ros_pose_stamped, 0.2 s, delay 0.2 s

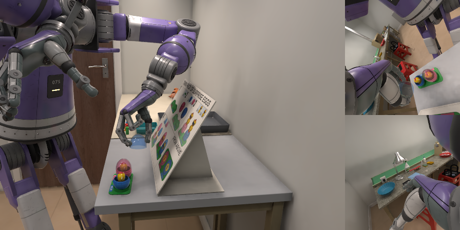R 427 -242 329, 74 -10 -67, -13 -99 0, 96, tips 15 -12 123, 21 106 124, 4 106 125, -13 107 122. L 321 57 142, 33 -19 -93, 54 84 2, 39, tips 15 -19 124, 23 -73 125, 6 -72 125, -10 -43 55. Base. Camera 779 -461 408, -53 80 -27, 83 55 1
right_pose: {position: {x: 0.4273, y: -0.2419, z: 0.3294}, orientation: {x: 0.912, y: -0.061, z: 0.405, w: 0.025}}
right_gripper: {position: 0.0960}
right_thumb: {thumb_x: 0.0149, thumb_y: -0.0120, thumb_z: 0.1231}
right_index: {index_x: 0.0211, index_y: 0.1056, index_z: 0.1242}
right_middle: {middle_x: 0.0039, middle_y: 0.1063, middle_z: 0.1253}
right_ring: {ring_x: -0.0126, ring_y: 0.1067, ring_z: 0.1216}
left_pose: {position: {x: 0.3205, y: 0.0570, z: 0.1419}, orientation: {x: 0.276, y: 0.942, z: -0.044, w: 0.186}}
left_gripper: {position: 0.0387}
left_thumb: {thumb_x: 0.0150, thumb_y: -0.0191, thumb_z: 0.1244}
left_index: {index_x: 0.0235, index_y: -0.0732, index_z: 0.1254}
left_middle: {middle_x: 0.0061, middle_y: -0.0725, middle_z: 0.1253}
left_ring: {ring_x: -0.0099, ring_y: -0.0428, ring_z: 0.0553}
base: {forward: 0.0000, left: 0.0000, turn_left: 0.000}

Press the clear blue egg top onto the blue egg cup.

right_pose: {position: {x: 0.4272, y: -0.2419, z: 0.3288}, orientation: {x: 0.912, y: -0.061, z: 0.405, w: 0.025}}
left_pose: {position: {x: 0.2912, y: 0.0199, z: 0.0935}, orientation: {x: 0.302, y: 0.935, z: -0.012, w: 0.187}}
left_gripper: {position: 0.0243}
left_thumb: {thumb_x: 0.0164, thumb_y: -0.0331, thumb_z: 0.1214}
left_index: {index_x: 0.0228, index_y: -0.0668, index_z: 0.1242}
left_middle: {middle_x: 0.0058, middle_y: -0.0657, middle_z: 0.1235}
left_ring: {ring_x: -0.0098, ring_y: -0.0425, ring_z: 0.0555}
base: {forward: -0.0002, left: -0.0001, turn_left: 0.000}
